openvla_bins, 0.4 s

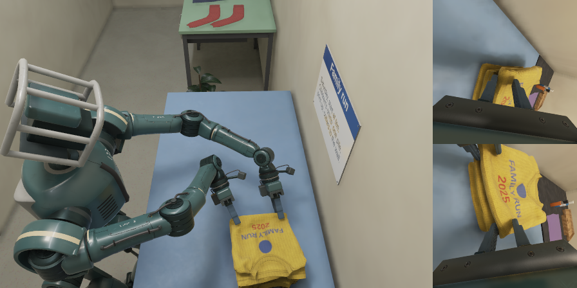R 68 262 1182, 42 91 4, 6 1 -100, 32. L 220 245 1193, 26 96 3, 7 2 -100, 32. Base. Camera 1906, -3 -69 -72

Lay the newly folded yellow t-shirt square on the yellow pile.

128 124 132 131 128 128 74 127 124 132 131 127 128 74 128 128 128
